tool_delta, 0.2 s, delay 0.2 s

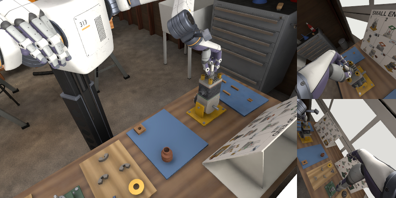R -240 173 363, 0 100 0, 91 0 -41, 96, tips 15 -12 123, 21 106 124, 4 106 125, -13 107 122, -28 104 102. L 199 435 624, 9 98 -18, -89 0 -45, 7, tips 16 -32 125, 15 -64 126, 6 -43 74, -10 -40 66, -21 -39 59. Base. Camera 668, -7 67 74, 99 10 0

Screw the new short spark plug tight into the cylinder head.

R500500500 L501499501485500570493t501487496i502514496m500500496r500500497l500500497 B500500500
